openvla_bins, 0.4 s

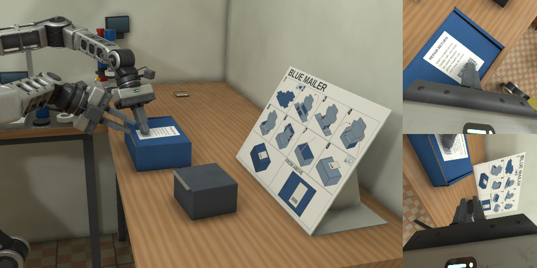R -182 -22 1133, 82 40 41, 50 -85 -16, 15. L -160 -14 1286, 32 95 -5, -75 22 -63, 0. Base. Camera 527, 2 -94 -35

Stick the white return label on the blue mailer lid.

130 124 119 128 128 128 138 125 96 128 129 128 128 72 128 128 128
